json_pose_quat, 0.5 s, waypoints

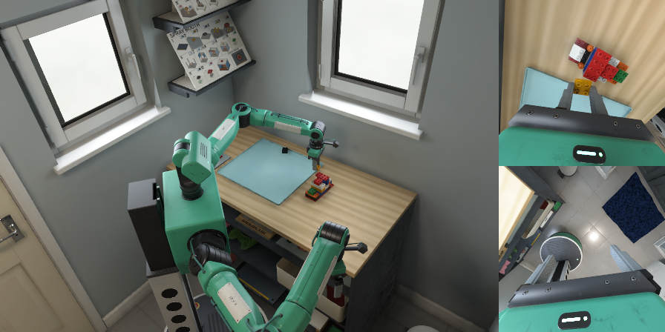R 447 -366 271, 0 0 -100, 0 -100 0, 110. L 658 376 126, 0 0 -100, -63 -78 0, 31. Base. Camera 123 -1094 1374, 11 78 -62, 98 -20 -8
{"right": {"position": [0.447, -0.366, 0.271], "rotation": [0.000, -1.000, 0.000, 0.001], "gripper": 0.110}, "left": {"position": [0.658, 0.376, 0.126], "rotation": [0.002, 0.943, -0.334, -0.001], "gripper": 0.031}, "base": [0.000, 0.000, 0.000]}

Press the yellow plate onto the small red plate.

{"right": {"position": [0.447, -0.367, 0.271], "rotation": [0.001, -1.000, 0.000, 0.001]}, "left": {"position": [0.672, 0.332, 0.114], "rotation": [0.004, 0.886, -0.464, 0.002], "gripper": 0.018}}
